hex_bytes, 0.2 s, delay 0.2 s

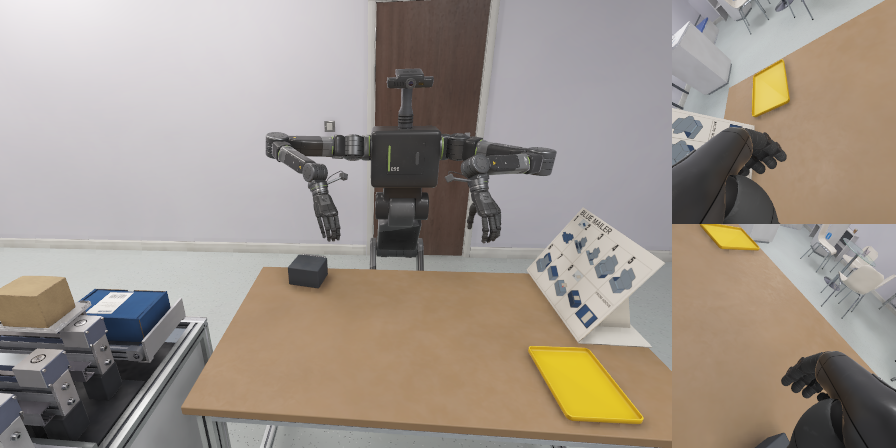R -26 523 1221, 7 100 5, 29 3 -96, 78, tips 14 0 125, 20 93 125, 4 93 125, -12 94 122, -27 91 108. L 462 504 1142, -4 99 10, -23 -11 97, 78, tips 15 0 124, 21 -93 125, 4 -93 125, -13 -94 122, -27 -94 107. Base. Camera 727, -1 37 93, 100 3 0

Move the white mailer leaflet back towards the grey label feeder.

8008008008067F98002EA8008008008008008008008008008008008008008008008008008008008008002FC80080080080080080080080080080080080080080080080C85B7FF
